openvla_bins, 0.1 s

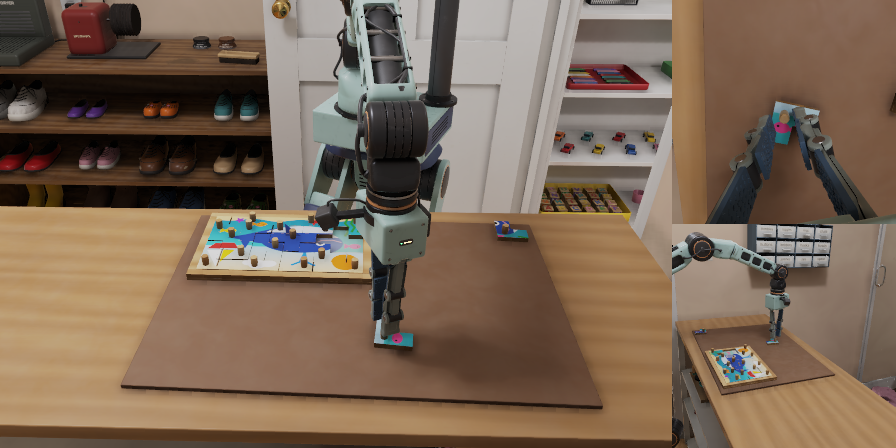R 70 127 836, 0 85 53, -34 -50 80, 24. Base. Camera 618, 0 -84 -54

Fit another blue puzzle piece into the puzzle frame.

128 131 130 128 128 128 44 128 128 128
